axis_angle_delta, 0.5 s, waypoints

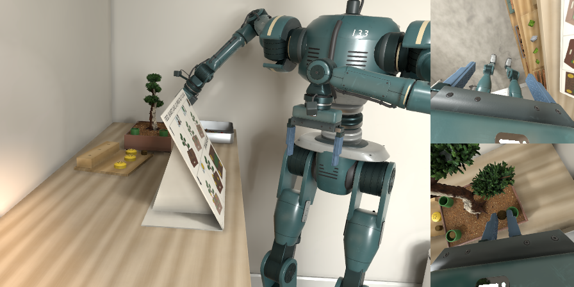R 67 -666 974, 26 -55 -79, -91 -42 0, 20. L 360 59 1019, 0 0 -100, 0 -100 0, 110. Base. Camera 1340 447 1317, -79 -55 -26, -58 81 5

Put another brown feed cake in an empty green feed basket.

right position: -2.0 -1.1 -0.2; rotation: -0.47 -0.26 -0.84 1.6; gripper: 1.8
left position: 0.0 0.0 0.0
